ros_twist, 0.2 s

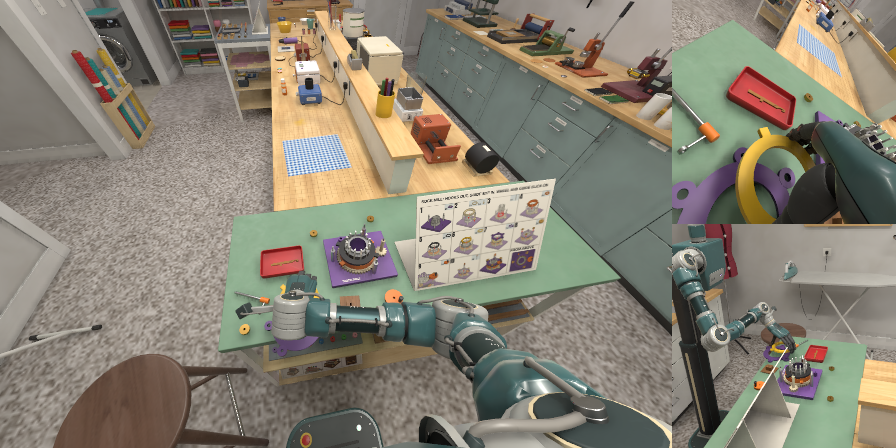R 426 41 56, 3 1 -100, 99 -16 3, 96, tips 15 -15 121, 22 110 122, 4 108 125, -13 105 122, -29 106 100. Base. Head -10 50. Camera 129 -15 731, 63 -11 -77, -18 -98 0

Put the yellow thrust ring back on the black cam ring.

twist: {linear: {x: 0.097, y: -0.139, z: 0.173}, angular: {x: 0.02, y: 0.04, z: -0.56}}
gripper: {position: 0.094}
thumb: {thumb_x: 0.000, thumb_y: 0.000, thumb_z: 0.000}
index: {index_x: 0.000, index_y: 0.000, index_z: 0.000}
middle: {middle_x: 0.000, middle_y: 0.000, middle_z: 0.000}
ring: {ring_x: 0.000, ring_y: 0.000, ring_z: 0.000}
little: {little_x: 0.000, little_y: 0.000, little_z: 0.000}
cmd_vel: {linear: {x: 0.000, y: 0.000}, angular: {z: 0.00}}
head: {pan: 0.00, tilt: 0.00}
